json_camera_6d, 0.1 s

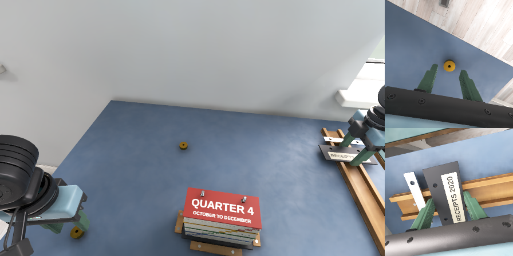R 471 74 558, -1 72 70, -11 69 -71, 58. L -256 206 393, 0 72 69, -100 5 -5, 45. Base. Head 0 44. Camera 1228, 0 -72 -69
{"right": {"position": [0.471, 0.074, 0.558], "rotation": [0.993, 0.087, -0.075, -0.114, 0.693, -0.712], "gripper": 0.058}, "left": {"position": [-0.256, 0.206, 0.393], "rotation": [0.077, 0.689, -0.721, -0.997, 0.054, -0.055], "gripper": 0.045}, "base": [0.000, 0.000, 0.000], "head": [-0.002, 0.768]}

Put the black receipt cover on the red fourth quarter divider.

{"right": {"position": [0.462, 0.064, 0.543], "rotation": [0.993, 0.086, -0.075, -0.114, 0.693, -0.712], "gripper": 0.051}, "left": {"position": [-0.256, 0.206, 0.393], "rotation": [0.077, 0.689, -0.721, -0.997, 0.054, -0.055], "gripper": 0.045}, "base": [0.000, 0.000, 0.000], "head": [-0.002, 0.768]}
